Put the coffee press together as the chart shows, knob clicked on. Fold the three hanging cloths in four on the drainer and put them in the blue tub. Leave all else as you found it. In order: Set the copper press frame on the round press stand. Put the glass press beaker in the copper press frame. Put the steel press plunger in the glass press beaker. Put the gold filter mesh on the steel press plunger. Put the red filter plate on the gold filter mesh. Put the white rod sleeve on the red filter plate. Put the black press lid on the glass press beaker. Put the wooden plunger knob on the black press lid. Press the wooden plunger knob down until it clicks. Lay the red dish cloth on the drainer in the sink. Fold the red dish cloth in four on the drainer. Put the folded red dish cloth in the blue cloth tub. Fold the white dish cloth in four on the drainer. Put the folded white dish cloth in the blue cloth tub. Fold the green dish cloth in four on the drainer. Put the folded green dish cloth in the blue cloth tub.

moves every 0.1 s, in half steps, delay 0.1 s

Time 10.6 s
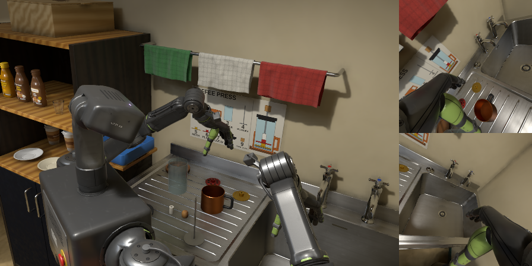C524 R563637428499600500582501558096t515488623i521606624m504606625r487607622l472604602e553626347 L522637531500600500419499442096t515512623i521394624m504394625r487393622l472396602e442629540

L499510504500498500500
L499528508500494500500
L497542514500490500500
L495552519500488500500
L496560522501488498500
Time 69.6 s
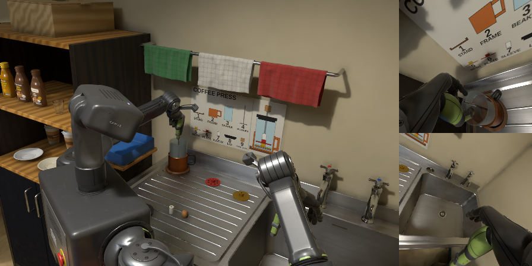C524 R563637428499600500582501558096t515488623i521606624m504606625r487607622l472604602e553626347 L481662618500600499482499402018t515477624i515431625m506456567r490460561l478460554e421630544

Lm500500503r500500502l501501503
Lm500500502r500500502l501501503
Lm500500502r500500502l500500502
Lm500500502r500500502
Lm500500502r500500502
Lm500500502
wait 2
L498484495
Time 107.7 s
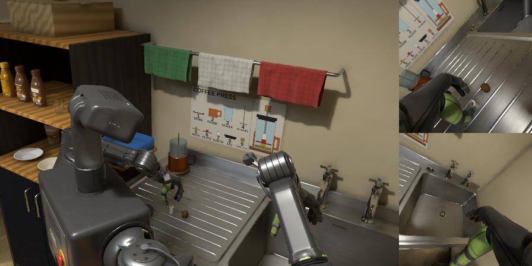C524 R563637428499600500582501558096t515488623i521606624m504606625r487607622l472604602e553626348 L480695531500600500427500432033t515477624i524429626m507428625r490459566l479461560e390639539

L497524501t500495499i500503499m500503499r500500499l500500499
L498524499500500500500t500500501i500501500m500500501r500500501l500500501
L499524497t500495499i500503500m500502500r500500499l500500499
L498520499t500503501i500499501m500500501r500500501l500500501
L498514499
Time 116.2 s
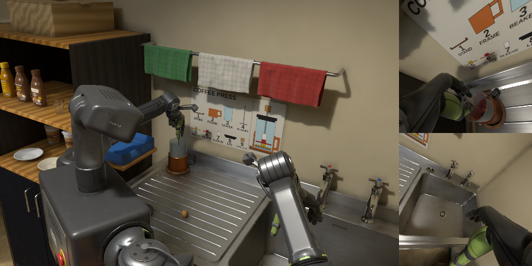C524 R563637428499600500582501558096t515488623i521606624m504606625r487607622l472604602e553626347 L481662616500600500482500402010t516466625i524442626m506441625r490457556l478458551e419631544

L499506497
L499514497t501488496
L499518497
L499520497
L499518497
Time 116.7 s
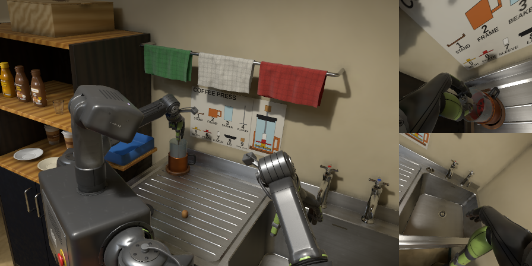C524 R563637428499600500582501558096t515488623i521606624m504606625r487607622l472604602e553626347 L481666616500600500482500402009t515466624i524442626m506441625r490457556l478458551e419633544

L499516497
hold
L500500496
hold
hold
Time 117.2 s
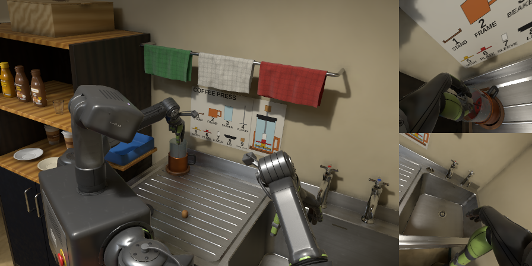C524 R563637428499600500582501558096t515488623i521606624m504606625r487607622l472604602e553626347 L481669616500600500482500402009t515466624i524442626m506441625r490457556l478458551e418634544

Lt501491498i498506498
Lt500497499i499502499m500501499
Lt500501500i500499500m500499500
Lt500503500i500497500m500497500
Lt500504500i500495500m500495500
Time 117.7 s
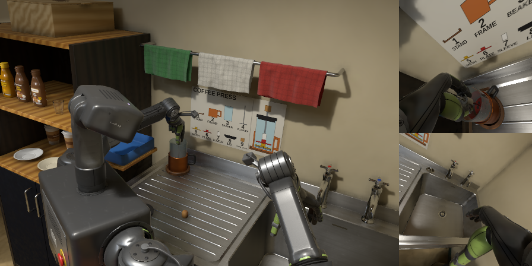C524 R563637428499600500582501558096t515488623i521606624m504606625r487607622l472604602e553626347 L481669616500600500482500402013t515468625i524441626m506440625r490457556l478458551e418634544

Lt500512500i500485500m500487500r500502504l500501504
Lt500509500i500488500m500489500l500501503
Lm500494500r500502506l501502506
Li500499500l500501503
Lr500500504l500500503
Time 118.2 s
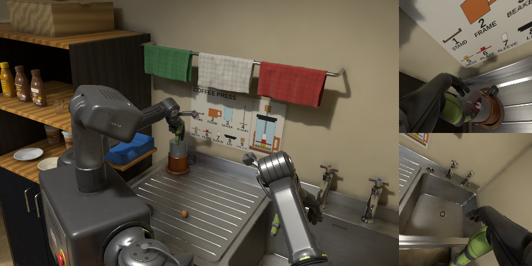C524 R563637428499600500582501558096t515488623i521606624m504606625r487607622l472604602e553626347 L481669616500600500482500402036t515479625i524427626m506428625r490459562l478461557e418634544

Lr500500502l500500502
Lr500500502
Lr500500502
Ll501500501
hold
Lr500501501
hold
L497494497
L498478499
L498458499
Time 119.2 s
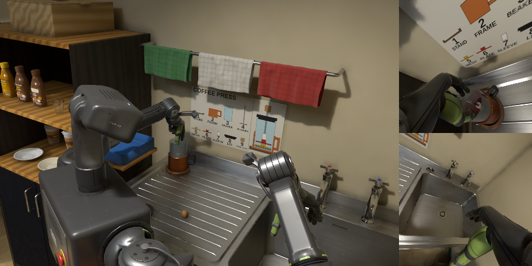C524 R563637428499600500582501558096t515488623i521606624m504606625r487607622l472604602e553626347 L481668616500600500482500402036t514479625i524428626m506428625r490460567l479461559e418633544

L499442497
L499436497
L499434497
L499442497
L499466497
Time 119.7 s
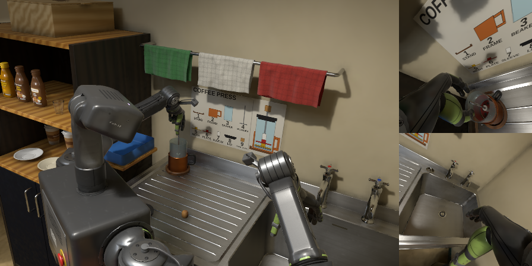C524 R563637428499600500582501558096t515488623i521606624m504606625r487607622l472604602e553626347 L481654616500600500482500402036t514479625i524428626m506428625r490460567l479461559e421628544

L499488497
hold
hold
L500498478500504500500t501505500i500495500m500494500e485498501
L503498458500508500500t501517500i500483500m500483500
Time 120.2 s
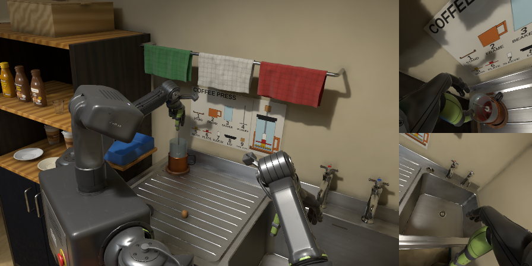C524 R563637428499600500582501558096t515488623i521606624m504606625r487607622l472604602e553626347 L481651614500600500481500402039t515480625i524426626m506426625r490460567l479461559e421626544

L505496442500512500500t500528500i500473500m500472500
L506498429500516500500t500524499i499476499m500473500
L507498421500518500500t500516497
L509498416498518499500t500507498i500494498
L511498412498518499500
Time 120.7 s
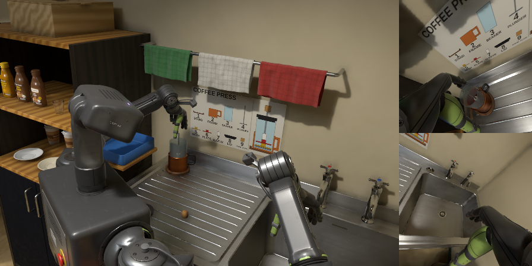C524 R563637428499600500582501558096t515488623i521606624m504606625r487607622l472604602e553626347 L483650598500600501469501405096t515510623i523396625m506394626r490460567l479461559e412629544

L510498409497518501500
L507500410498520499500i500497499
L500504412500522500500
L493508418500524500500e464496494
L488512427498526499500
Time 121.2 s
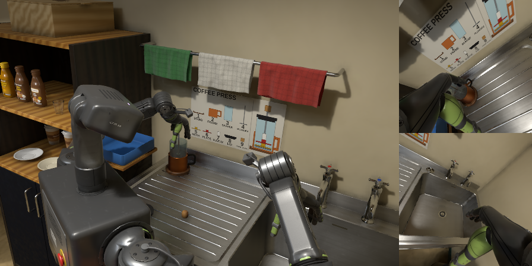C524 R563637428499600500582501558096t515488623i521606624m504606625r487607622l472604602e553626347 L485651574500600501451501413096t515512623i524396625m506393626r490460567l479461559e403630543

L480516434497530501500
L476520439497532501500
L473520442498530499500
L470522445498530499500
L467524446498530499500
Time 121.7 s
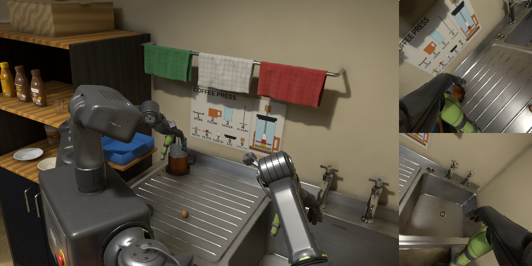C524 R563637428499600500582501558096t515488623i521606624m504606625r487607622l472604602e553626347 L478658556500600500427500432096t515512623i524395625m506393626r490460567l479461559e387630539

L467524446500530500500
L470524445500530500500
L470526445498530499500
L467526446498530499500
L467524446498530499500
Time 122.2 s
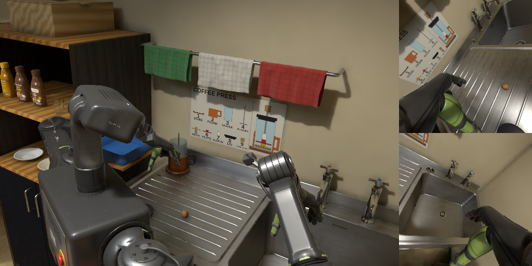C524 R563637428499600500582501558096t515488623i521606624m504606625r487607622l472604602e553626348 L470665541500600500410500455096t515512623i524395625m506393626r490460567l479461559e372626531

L466526448500530500500
L468530451500530500500
L465538458498528499500
L460548465498524499500
L457558477500518500500e466484467
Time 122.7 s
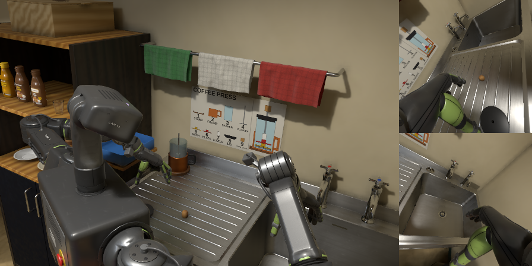C524 R563637428499600500582501558096t515488623i521606624m504606625r487607622l472604602e553626348 L461674530500600500402500479096t515512623i524395625m506393625r490460567l479461559e363622524

L458564488500514500500
L466560493500510500500
L476556495500506500500
L488544498
L494534498
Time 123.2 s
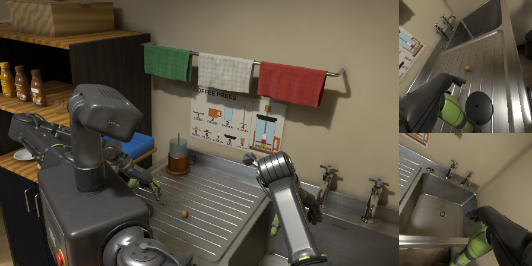C524 R563637428499600500582501558096t515488623i521606624m504606625r487607622l472604602e553626347 L453691527500600500401500490096t515512623i524395625m506393625r490460567l479461559e358618518

L499518497
hold
hold
hold
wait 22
L500512500
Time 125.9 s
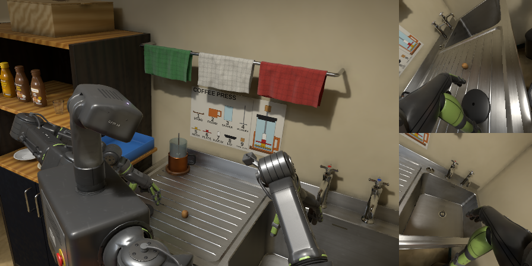C524 R563637428499600500582501558096t515488623i521606624m504606625r487607622l472604602e553626347 L453694527500600500401500489096t515512623i524395625m506393625r490460567l479461559e359618519

L499526502
L499532502500502500500
L499530502
L498528499
L497522497
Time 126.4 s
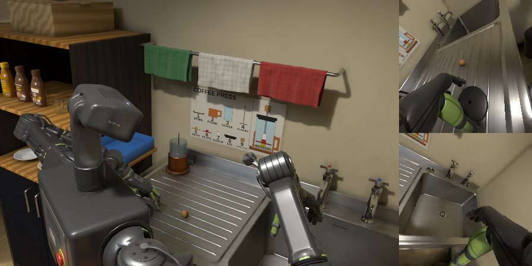C524 R563637428499600500582501558096t515488623i521606624m504606625r487607622l472604602e553626347 L453702528500600500400500490096t515512623i524395625m506393625r490460567l479461559e362620522

L499510497
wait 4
L498498499
L500498500
hold
hold
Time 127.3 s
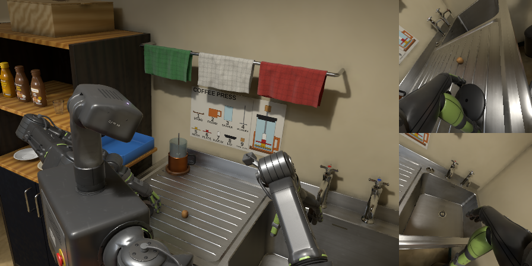C524 R563637428499600500582501558096t515488623i521606624m504606625r487607622l472604602e553626347 L452704528500600500400500490096t515512623i524395625m506393625r490460567l479461559e362621523

L498498499
hold
Lt500485502i500510501m500510500
Lt500483502i500513501m500512500
Lt500486501i500512500m500511500
Lt500503500i500498500m500511500
Lt500494501i500502501m500502500r500500499
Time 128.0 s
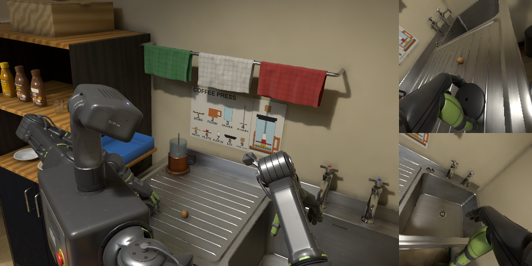C524 R563637428499600500582501558096t515488623i521606624m504606625r487607622l472604602e553626347 L452704528500600500400500490083t515502624i524404625m506404625r490460567l479461559e362621523

Lt501484501i499506501m500503500r500500497l500500498
Lt501474501i499511501m500505500
Li499511501m500509500r500500497l500500497
Lt501479500i499512501r500500497
Lm500510499r500500497l501499498
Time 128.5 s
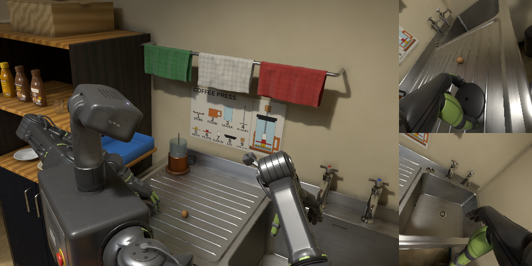C524 R563637428499600500582501558096t515488623i521606624m504606625r487607622l472604602e553626347 L452704528500600500400500490081t515500625i524404626m506404626r490460563l479460556e362621523

Lr500500497l501499498
Lr500500497l500499498
hold
Lm500509500r500499498l500500498
hold
L499498497t500479500r499499498l500499498
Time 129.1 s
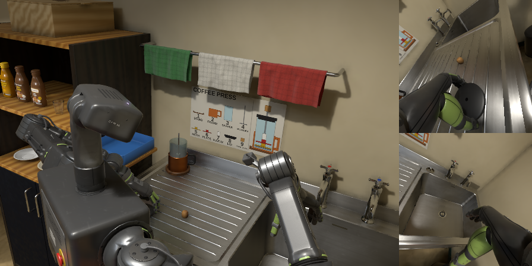C524 R563637428499600500582501558096t515488623i521606624m504606625r487607622l472604602e553626347 L452704528500600500400500490081t515500625i524404625m506405625r490459557l479459552e362621523

hold
hold
L499486497r500498499
L499474497
L501462498
L503454499
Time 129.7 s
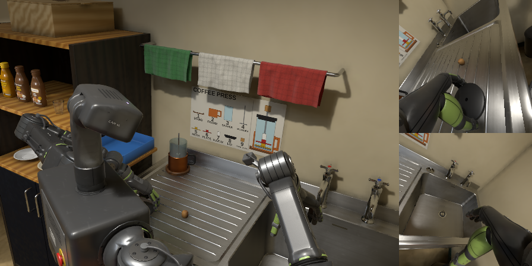C524 R563637428499600500582501558096t515488623i521606624m504606625r487607622l472604602e553626347 L453700528500600500400500490081t514500624i524404625m506405625r490457556l478458551e361619521

L506446500500498500500e488500487
L514440501500494500500
L523434502500492500500
L530426505500490500500
L535424509500488500500
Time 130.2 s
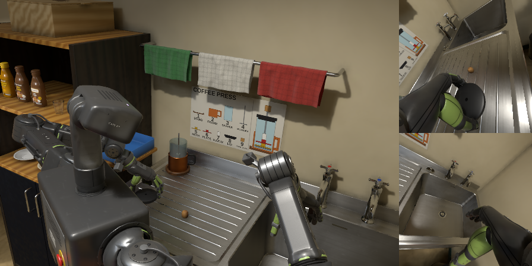C524 R563637428499600500582501558096t515488623i521606624m504606625r487607622l472604602e554626348 L458683529500600500401500484081t514500624i524404625m506405625r490457556l478458551e360620521

L537422515500486500500
L535430525500482500500
L534442533500476500500
L532454540500472500500
L529462546500470500500t502479500
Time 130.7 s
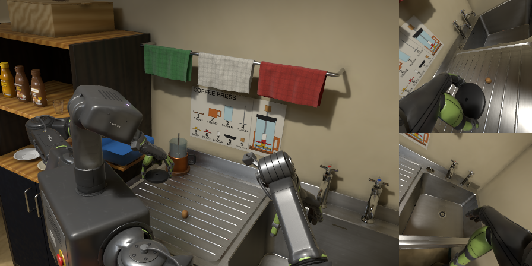C524 R563637428499600500582501558096t515488623i521606624m504606625r487607622l472604602e554626348 L467666537500600500406500465081t514500624i524404625m506405625r490457556l478458551e369625529

L528468550500470500500
L526468553502470501500
L526468553502470501500
L529470552502468501500
L529470552502468501500
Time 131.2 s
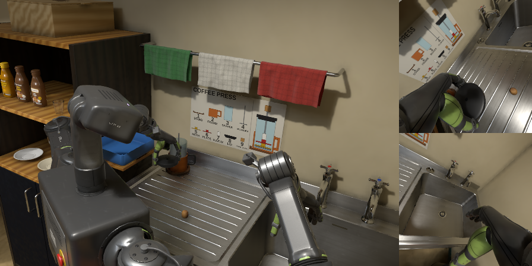C524 R563637428499600500582501558096t515488623i521606624m504606625r487607622l472604602e553626348 L475658552500600499421499439081t515500624i524404625m506405625r490457556l478458551e382629537

L526468553502470501500e555504524
L526468553500470500500e552498520
L527468551503468499500
L525472553503468499500
L521474557502470501500
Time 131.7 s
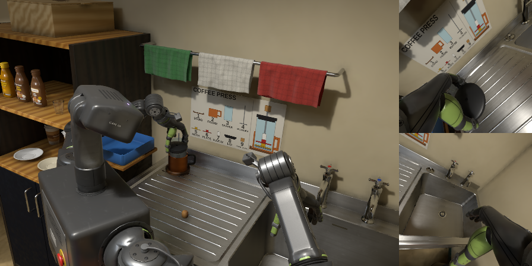C524 R563637428499600500582501558096t515488623i521606624m504606625r487607622l472604602e553626347 L482651566500600500440500420081t515500624i524404625m506405625r490457556l478458551e395629541

L515478566502472501500
L508482572502474501500
L499488579500476500500
L491494584501480498500
L488498586503480499500
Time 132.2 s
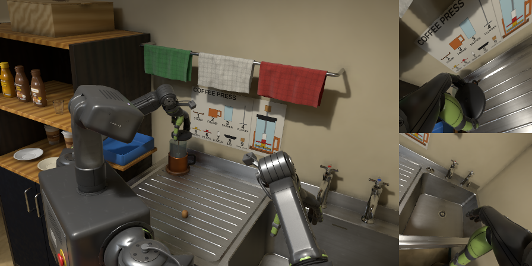C524 R563637428499600500582501558096t515488623i521606624m504606625r487607622l472604602e553626347 L485647586500600499462499408081t515500624i524404625m506405625r490457556l478458551e408629544

L487498583502482501500
L487498577502484501500
L489498571504484500500
L491498561504486500500
L491500550503488499500
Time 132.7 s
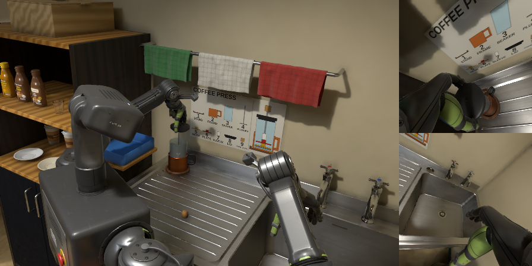C524 R563637428499600500582501558096t515488623i521606624m504606625r487607622l472604602e553626347 L482647610500600499479499402081t515500624i524404625m506405625r490457556l478458551e419627544

L494510532
L496520516502496501500
L498522506
L498516499e495504502
L497506497
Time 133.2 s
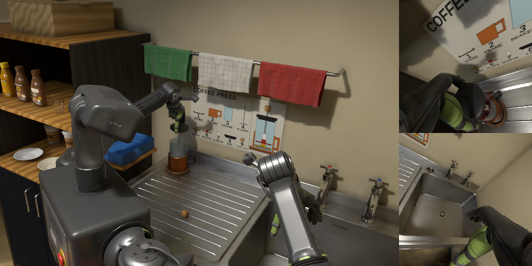C524 R563637428499600500582501558096t515488623i521606624m504606625r487607622l472604602e553626347 L481652615499600500483499401081t515500624i524404625m506405625r490457556l478458551e421627544

L499500497
hold
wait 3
L500496496
hold
L498496495
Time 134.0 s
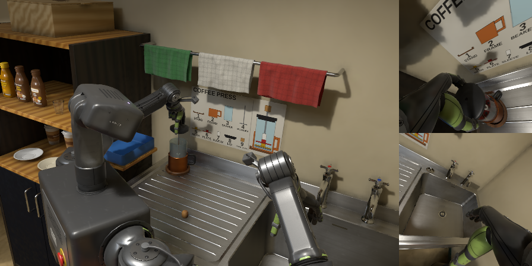C524 R563637428499600500582501558096t515488623i521606624m504606625r487607622l472604602e553626347 L481653615500600500483500401081t515500624i524404625m506405625r490457556l478458551e421627544

hold
hold
hold
L498500499
L498504499
L499508497
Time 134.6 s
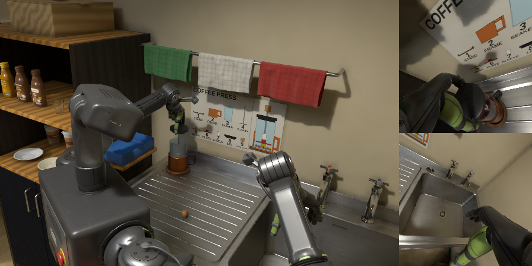C524 R563637428499600500582501558096t515488623i521606624m504606625r487607622l472604602e553626347 L481653615500600500483500401081t515500624i524404625m506405625r490457556l478458551e421628544

L499508497t500479500i500512501
L499506497
L499506497
L499506497
L497508497
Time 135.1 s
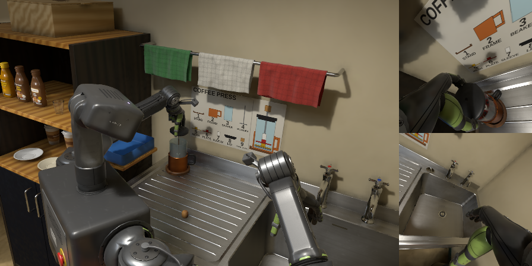C524 R563637428499600500582501558096t515488623i521606624m504606625r487607622l472604602e553626347 L481656615500600500483500401081t514500624i524404625m506405625r490457556l478458551e420629544

L497512497
L498516499
L498520499t503479500
L498524499
L498520499i498514501m500504500
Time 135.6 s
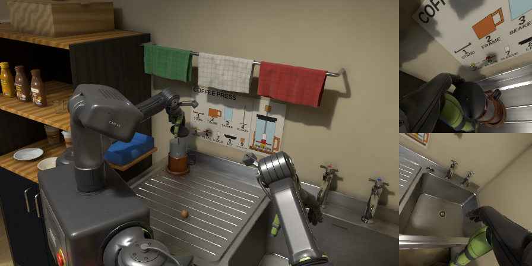C524 R563637428499600500582501558096t515488623i521606624m504606625r487607622l472604602e553626347 L481659615500600500483500401077t514498624i525403625m506410625r490457556l478458551e420630544

L498510499
hold
hold
hold
hold
